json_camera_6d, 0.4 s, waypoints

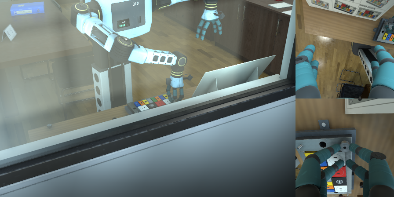R 136 3 1768, -5 88 48, 38 46 -80, 15, tips 18 -15 131, 19 16 131, -19 9 129, -19 -9 129. L 321 -338 1799, 3 86 51, -81 31 -50, 112, tips 19 66 131, 19 -66 131, -19 -66 131, -19 66 131. Base. Camera 966, -3 -86 -51
{"right": {"position": [0.136, 0.003, 1.768], "rotation": [0.921, -0.141, 0.362, 0.385, 0.460, -0.800], "gripper": 0.015, "thumb": [0.018, -0.015, 0.131], "index": [0.019, 0.016, 0.131], "middle": [-0.019, 0.009, 0.129], "ring": [-0.019, -0.009, 0.129]}, "left": {"position": [0.321, -0.338, 1.799], "rotation": [0.586, 0.397, -0.706, -0.810, 0.315, -0.496], "gripper": 0.112, "thumb": [0.019, 0.066, 0.131], "index": [0.019, -0.066, 0.131], "middle": [-0.019, -0.066, 0.131], "ring": [-0.019, 0.066, 0.131]}, "base": [0.000, 0.000, 0.000]}

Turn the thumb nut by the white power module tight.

{"right": {"position": [0.137, -0.006, 1.783], "rotation": [0.820, 0.341, -0.460, -0.571, 0.427, -0.701], "gripper": 0.000, "thumb": [0.018, 0.001, 0.124], "index": [0.019, -0.009, 0.120], "middle": [-0.019, -0.006, 0.121], "ring": [-0.019, 0.007, 0.121]}, "left": {"position": [0.321, -0.338, 1.799], "rotation": [0.586, 0.396, -0.707, -0.810, 0.315, -0.495], "gripper": 0.112, "thumb": [0.019, 0.066, 0.131], "index": [0.019, -0.066, 0.131], "middle": [-0.019, -0.066, 0.131], "ring": [-0.019, 0.066, 0.131]}, "base": [0.000, 0.000, 0.000]}
